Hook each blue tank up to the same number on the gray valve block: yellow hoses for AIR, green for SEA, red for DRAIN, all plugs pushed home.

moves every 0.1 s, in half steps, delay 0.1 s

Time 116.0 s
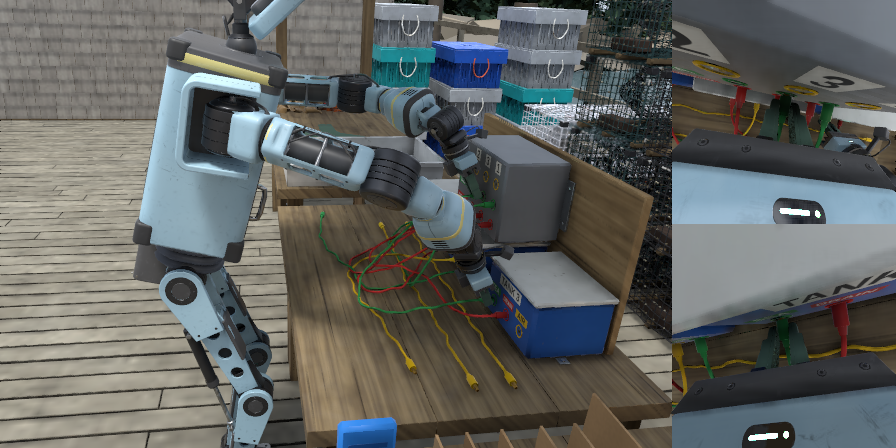C522 R599673553544586526513522403015e528582500 L597624599547588498513490401014e517567653

hold
hold
hold
hold
R526500501 L525500507
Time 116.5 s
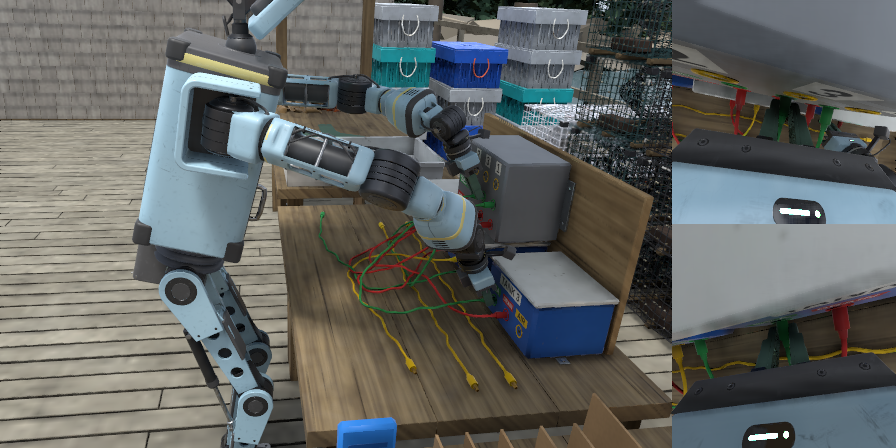C522 R600673553543586525513522403015e529582501 L598624599546589498513490401014e517568652

R512500500 L512500504
R502498498 L502498500
R496498497e501490494 L496498499
Re500492498
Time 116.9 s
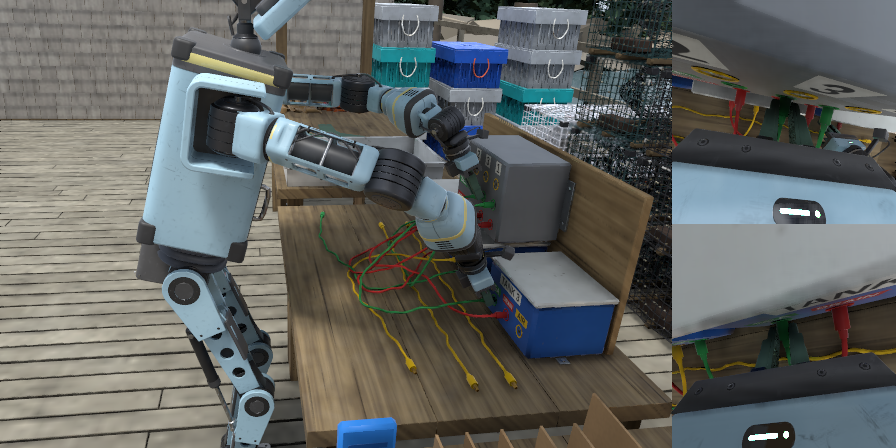C522 R600673553545585526513523403015e528581498 L598624599548588498514490401014e517567655

hold
hold
R496498497500500500516 L496498499500500498516
hold
